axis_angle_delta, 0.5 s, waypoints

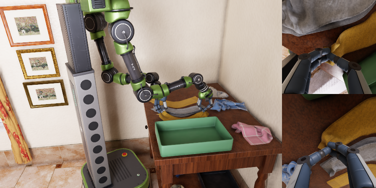R 575 -342 812, 0 0 -100, -86 51 1, 0, tips 0 -3 139, 12 5 143, -12 7 144. L 324 -209 813, -2 -7 -100, 27 -96 6, 0, tips 0 3 139, 12 -5 143, -12 -7 144. Base. Camera -327 -1252 1542, 39 81 -43, 89 -46 -5

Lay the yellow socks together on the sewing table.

right position: 0.6 1.1 6.8; rotation: 0.08 -0.04 -1.00 0.5; thumb: 0.0 1.7 -0.9; index: 0.0 -1.6 -0.9; middle: 0.0 -1.8 -0.9
left position: 0.4 1.2 6.8; rotation: -0.94 0.35 0.01 6.2; thumb: 0.0 -1.6 -1.0; index: 0.0 1.5 -0.8; middle: 0.0 1.8 -0.8
base: 0.0 0.0 0.0
